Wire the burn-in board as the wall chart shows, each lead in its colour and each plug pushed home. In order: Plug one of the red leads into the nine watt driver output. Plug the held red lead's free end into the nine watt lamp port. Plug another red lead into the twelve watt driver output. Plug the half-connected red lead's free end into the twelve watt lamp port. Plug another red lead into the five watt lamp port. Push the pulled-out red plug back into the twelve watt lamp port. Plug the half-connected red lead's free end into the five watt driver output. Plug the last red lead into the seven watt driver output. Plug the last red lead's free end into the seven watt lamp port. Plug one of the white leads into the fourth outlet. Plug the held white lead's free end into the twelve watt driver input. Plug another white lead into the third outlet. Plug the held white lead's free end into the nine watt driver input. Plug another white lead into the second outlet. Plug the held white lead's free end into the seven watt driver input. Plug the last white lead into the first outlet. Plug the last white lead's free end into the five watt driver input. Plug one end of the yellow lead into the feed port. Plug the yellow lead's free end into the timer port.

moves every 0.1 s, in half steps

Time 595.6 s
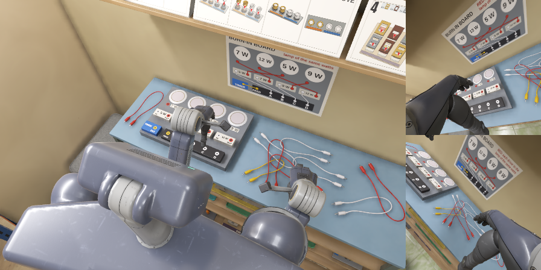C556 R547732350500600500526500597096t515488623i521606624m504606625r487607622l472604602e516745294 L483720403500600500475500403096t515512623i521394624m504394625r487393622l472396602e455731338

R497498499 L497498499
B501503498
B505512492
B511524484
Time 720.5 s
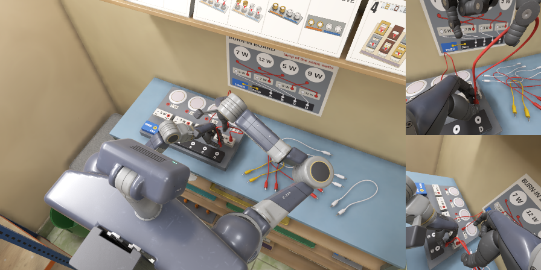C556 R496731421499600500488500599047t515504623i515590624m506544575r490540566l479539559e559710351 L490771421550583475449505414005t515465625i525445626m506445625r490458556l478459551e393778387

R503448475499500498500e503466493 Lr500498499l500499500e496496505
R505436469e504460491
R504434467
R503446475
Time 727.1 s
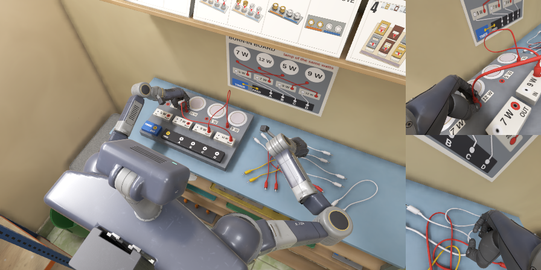C556 R563784409499600501583501556006t517532607i518562608m507544574r490540566l478540559e570734320 L453783479531594485423516438001t516462624i525446626m506446625r490456556l478458551e382760406

L501518495
L503518493
L503516493
hold
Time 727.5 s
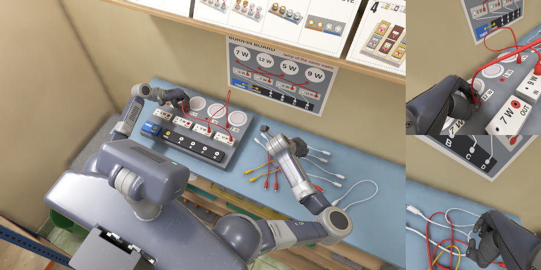C556 R563784409499600501583501556006t517532607i518562608m507544574r490540566l478540559e570734320 L453784479531594486423516438001t516461623i526444626m507446624r490456556l478458551e382761406

L503512493
L504508495
L504502495
L503496493
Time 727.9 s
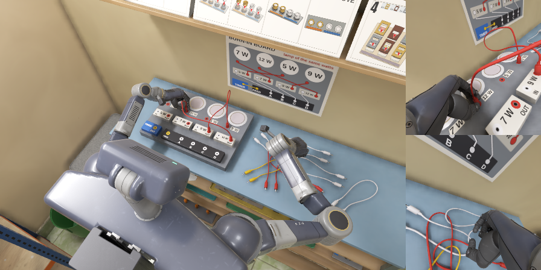C556 R563784410499600500583501556006t517532607i518562608m507544574r490540566l478540559e570734320 L453784479531594485423515438001t516461623i526444626m507446624r490456556l478458551e382760406

hold
L503496493
hold
hold
R497514495i499501500 L502498496t502481493m499509496
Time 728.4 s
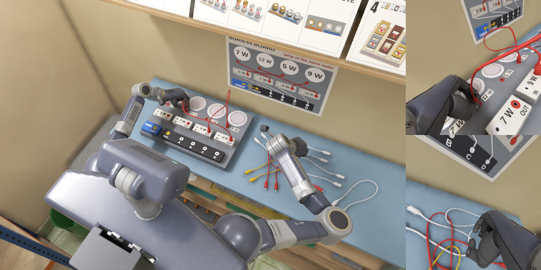C556 R563784410499600500583501556006t517532607i518562608m507544574r490540566l478540559e570734320 L453784479530594485423515438001t516461623i526444627m507446625r490456556l478458551e382760406

R496530493 L502498499t501488495i496509496m499504497r500501502l501501501
R493544493i500501500 L500500500t500501500i498498499m500494500r500502505l501501503
R494550494 L496498505t500511500i498490499m500487500r500504507l501502507
R495544496e495516499 L485484521t500513501i499488500m501487501r500502507
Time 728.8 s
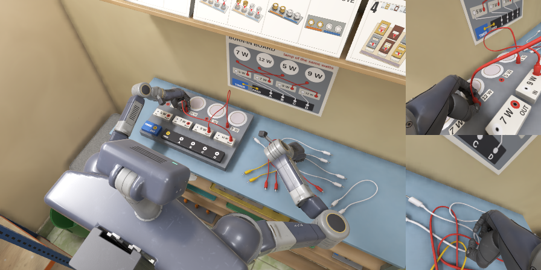C556 R562793408499600500583501556007t517532607i518563608m507544574r490540566l478540559e568739319 L453784479531594485423515438009t515465624i525440626m506440624r490459560l479460555e382760406

R496528498t500504500i500495500 L473468533t500512501i499490499l500501504
R497512499t500505500 L475448527t500504501i499496500r500499503l500501502
R499502498i501494500 L476434515i499500499r500500502e490460525
Ri501494500 L474436492i500502500e477472509
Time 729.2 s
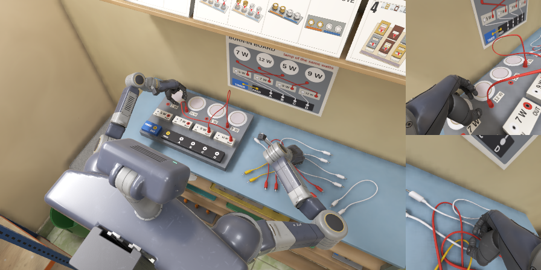C556 R562797409499600500583501556001t517535607i518559608m507544574r490540566l478540559e568740319 L448775485531594485423515438028t515475625i524431625m507432625r490460565l479461559e380753411

Ri501494500 L467446469
Rt500501499i500494499 L458450446
Rt500502499i501494498 L453452435
Rt500503499 L461464444
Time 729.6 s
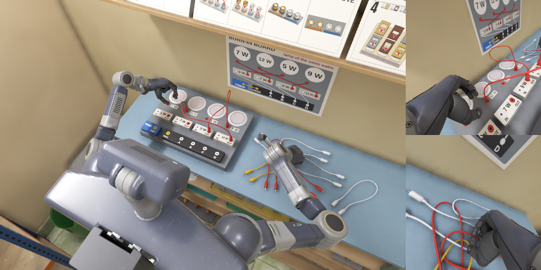C556 R562797408499600500583501556000t517536607i519553609m507544574r490540566l478540559e568740319 L440763477531594485423515438027t515474625i524433625m507432625r490460566l479461559e373754406

Rt500505500i501495498 L474474462
Rt500502499i500498499 L489486478
Rt501505497i501495496m500500498r500500498l501500499 L498496492
Rt501507495i502492494m500500497r500500497l501500497
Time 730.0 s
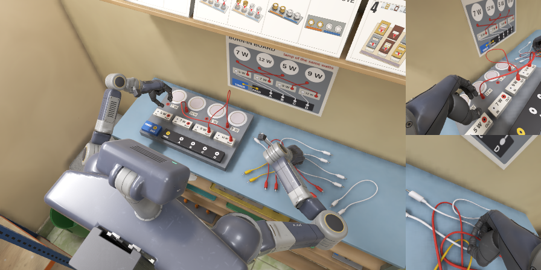C556 R562797408499600500583501556000t517537607i519552609m507544574r490540566l478540559e568740319 L435758470531594485423515438026t515474625i524433625m507432625r490460566l479461559e370755404

Rt501508496m500500497
Rm500500497r500500497l500500497
Rm500500497r500500497
Rm500500497r500500497l500500498
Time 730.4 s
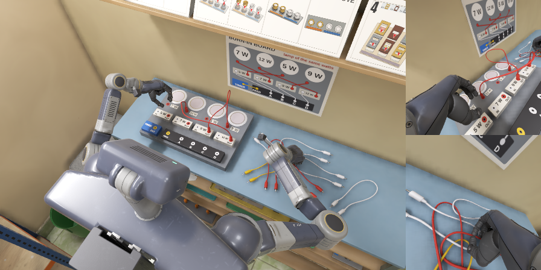C556 R562797408499600500583501556000t518538606i519551608m507544570r490540562l479540556e568740319 L435759470531594485423515438026t515474625i524433625m507432625r490460566l479461559e370754404

Rm500500497r500500497l501501498
Rm500500497l501501498 Lt500499499
R501490497m500500497r500501497l500501498 L494496490i500501500m500501500
R501474497m500500497l500500498 L488494477
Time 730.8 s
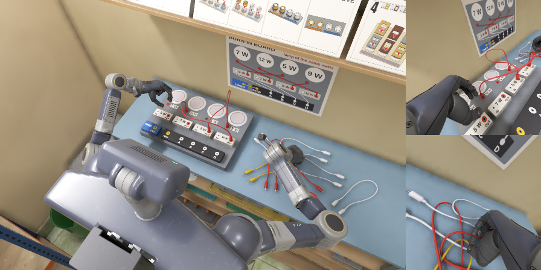C556 R562796408499600500583501556000t518538606i519551608m507544566r490540559l479541553e568740319 L435758470531594485423515438025t515473624i524433625m507432625r490460566l479461559e370755403

R500446496m500500497l500501498 L477488455e479508473
R496416493m500501498r499501499 L463482431
R495388491501496497500l500501499e516448504 L459478410
R495372491502490496500r500501499e519434500 L468476398
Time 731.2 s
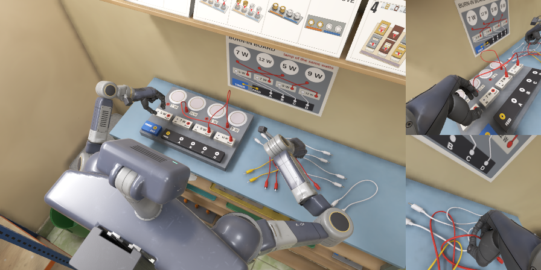C556 R561782408499600501583500557000t518538606i519551608m507545563r490541557l479542551e571732319 L429756458531594485423515438025t515473624i524434625m507433625r490460566l479461559e365759394

R493364493506482491500r500502499e516436492 L498478398496502500500
R486362497510472489500e513438487 L537484403493502500500
R482364502515460486500e512446474 L573492413491502501500
R479364504522448482500e509456462 L603496423488502500500
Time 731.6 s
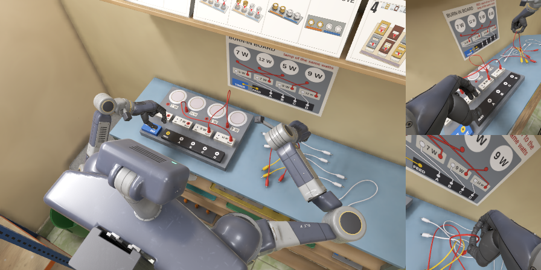C556 R559748407507599510567488573000t518538606i519551608m507545563r490543556l478542551e574718315 L434752435531593482423513438025t515473624i524434625m507433625r490460566l479461559e365764387

R477366500529438482500e506476445 L618498428488502500500
R475366494535430484500e504502430 L620498431490500499500
R472368489539424488500e498522436 L618498432492500498500
R473372486541422494500 L618498432492500498500
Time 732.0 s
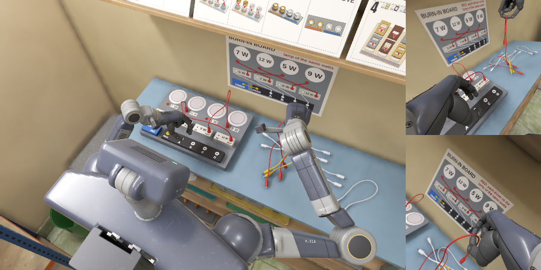C556 R553718408507592538519461590000t518538606i519551608m507545563r490543556l478542551e575717301 L461752419530592474422508437025t515473624i524434625m507433625r490460566l479461559e374763397

R477388489537426499500 L618498432490500499500
R478414490533432504500 L617500435490500499500e580478566
R477446493526440508500 L619502437492500498500e590476560
R479474492517450508500 L619502437491500496500e602476548
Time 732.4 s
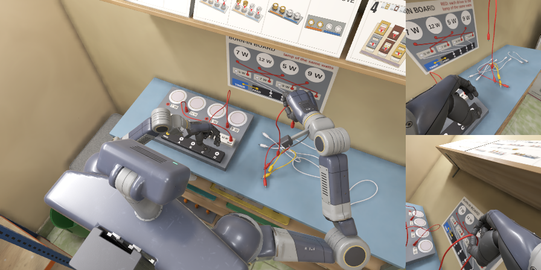C556 R546698406482580557475440576000t518538606i519551608m507545563r490543556l478542551e574727304 L488752404530590467422503437025t515473624i524434625m507433625r490460566l479461559e392758412

R481492488510462505500 L617508450490500499500
R485498483507472503500 L615520470492500498500
R488500484501484502500 L602534501493498497500
R489500486498494501500 L583550536
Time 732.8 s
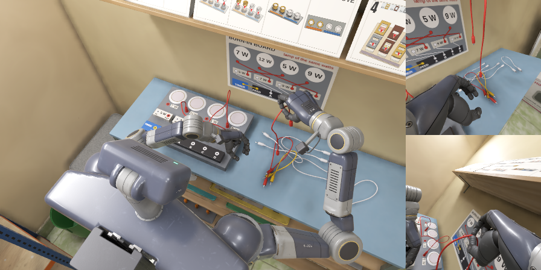C556 R543697403467577555461436566000t518538606i519551608m507545563r490543556l478542551e572732308 L513756397530587461422500437025t515473624i524434625m507433625r490460566l479461559e413755416

R492500491 L563556557499500498500e521504496
L544552564e508502498
L526540557e503502498
L514528538
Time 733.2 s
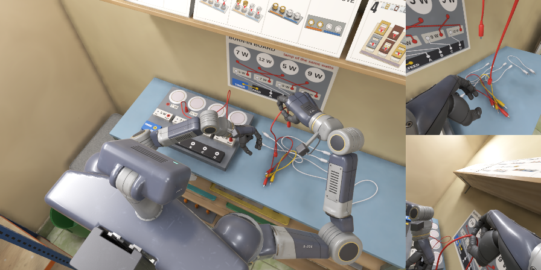C556 R543697403466577554461436566000t518538606i519551608m507545563r490543556l478542551e572732308 L525767409530587460422499438025t515473624i524434625m507433625r490460566l479461559e416756416

R496498498 L506514522
L499504510
hold
hold
